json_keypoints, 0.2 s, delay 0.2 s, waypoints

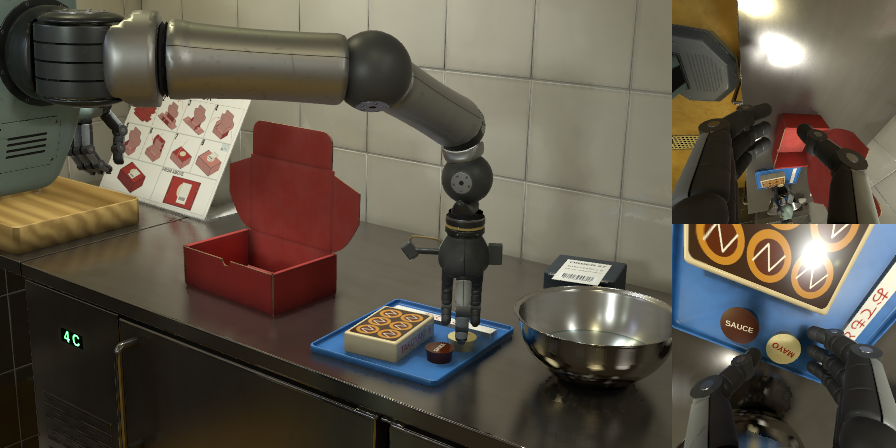R 597 -439 43, -1 0 -100, 82 57 -1, 53, tips 0 -36 145, 23 35 147, 0 35 147, -23 34 147. L 458 254 223, 22 -18 -96, 98 9 20, 29, tips 0 24 145, 23 -22 147, 0 -23 146, -23 -23 146. Base. Camera -647 -1256 632, 73 63 -28, 65 -76 0
{"right": {"points": [597.7, -439.3, 163.5, 567.1, -460.3, 43.7, 626.7, -418.7, 43.3], "thumb": [0.0, -35.8, 145.3], "index": [23.0, 34.7, 146.7], "middle": [0.0, 34.6, 146.8], "ring": [-23.0, 34.4, 146.6]}, "left": {"points": [431.9, 276.3, 338.5, 481.7, 256.4, 228.4, 433.8, 251.9, 218.5], "thumb": [0.0, 24.3, 145.0], "index": [23.0, -22.5, 146.6], "middle": [0.0, -22.6, 146.5], "ring": [-23.0, -22.5, 146.5]}, "base": [0.0, 0.0, 0.000]}

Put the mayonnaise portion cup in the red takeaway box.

{"right": {"points": [596.5, -439.1, 143.5, 567.5, -460.4, 23.4, 626.4, -418.6, 23.5], "thumb": [0.0, -35.3, 145.4], "middle": [0.0, 34.3, 146.9], "ring": [-23.0, 33.7, 146.4]}, "left": {"points": [431.5, 277.5, 338.7, 481.5, 257.1, 228.7, 433.2, 252.5, 218.7], "thumb": [0.0, 24.4, 145.0], "index": [23.0, -22.1, 146.5], "middle": [0.0, -22.9, 146.4], "ring": [-23.0, -22.2, 146.4]}, "base": [-0.4, 0.4, 0.000]}
